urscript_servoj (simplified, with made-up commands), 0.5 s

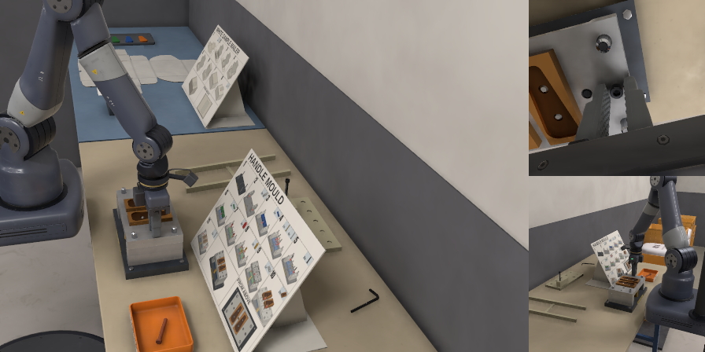R joints 35 31 115 0 34 -38, 327 -185 109, 0 0 -100, 6 -100 0, 17. Torso joints 595. Base. Camera 159 -1294 899, 32 81 -49, 94 -32 7
servoj([0.6062, 0.5405, 2.0079, -0.0033, 0.5911, -0.6635])
rq_move(214)
set_torso([0.595])
set_base([0.000, 0.000, 0.0000])

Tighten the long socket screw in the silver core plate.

servoj([0.6025, 0.5417, 2.0098, -0.0153, 0.5876, -1.7591])
set_base([0.000, 0.000, 0.0002])
